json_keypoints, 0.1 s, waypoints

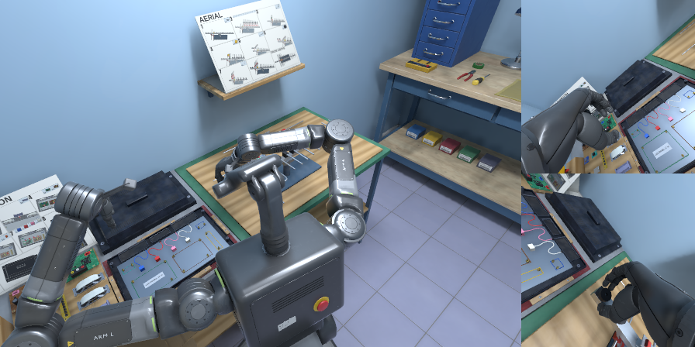R 501 -31 959, 0 -1 -100, 83 56 -1, 32, tips 15 23 124, 24 71 125, 7 70 126, -10 41 62, -22 40 57. L 365 359 1124, 10 0 -100, -99 -9 -10, 35, tips 15 -22 124, 23 -72 125, 6 -72 125, -10 -40 66, -21 -39 60. Base. Camera -329 200 1739, 69 -31 -66, -45 -89 -6
{"right": {"points": [501.3, -29.9, 1078.6, 479.7, -46.1, 958.8, 522.9, -16.6, 958.5], "thumb": [15.1, 23.2, 124.3], "index": [24.3, 70.6, 125.5], "middle": [6.6, 70.4, 125.6], "ring": [-10.3, 40.6, 61.9], "little": [-22.0, 39.9, 56.7]}, "left": {"points": [352.7, 358.3, 1243.0, 337.5, 356.4, 1120.9, 391.6, 361.4, 1126.2], "thumb": [15.3, -22.0, 124.2], "index": [23.4, -71.6, 125.2], "middle": [5.9, -71.6, 125.4], "ring": [-9.6, -40.3, 66.2], "little": [-21.0, -39.5, 59.9]}, "base": [0.0, 0.0, 0.000]}

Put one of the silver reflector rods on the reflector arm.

{"right": {"points": [502.4, -31.0, 1078.7, 484.4, -51.0, 958.8, 519.8, -11.5, 958.6], "thumb": [14.8, 22.9, 124.1], "index": [24.3, 70.3, 125.5], "middle": [6.6, 70.0, 125.6], "ring": [-10.3, 39.9, 64.0], "little": [-21.5, 39.9, 57.2]}, "left": {"points": [352.5, 357.9, 1243.0, 337.6, 356.2, 1120.9, 391.3, 361.1, 1126.3], "thumb": [16.0, -22.4, 124.2], "index": [23.3, -71.6, 125.2], "middle": [5.7, -71.0, 125.5], "ring": [-10.4, -40.2, 66.0], "little": [-21.7, -39.5, 59.3]}, "base": [0.1, -0.1, 0.000]}
